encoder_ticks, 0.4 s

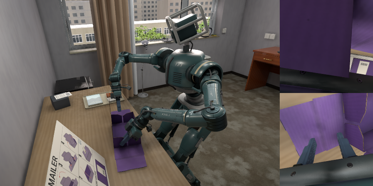R joints 92 43 -103 105 97 -55 69, 464 -94 851, 8 41 -91, 18 89 42, 47. L joints 78 54 -97 112 38 -53 66, 544 196 831, 66 -14 -73, 20 98 0, 1. Torso joints 320. Base. Camera 719 863 1437, -35 -83 -43, -91 41 -4
3099,2538,875,3238,3156,1421,2835,47,2934,2661,949,3323,2479,1440,2795,1,320,0,0,2048

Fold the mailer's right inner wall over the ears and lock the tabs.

3179,2513,792,3246,3127,1266,2882,9,2919,2655,943,3316,2459,1449,2807,0,319,0,0,2048
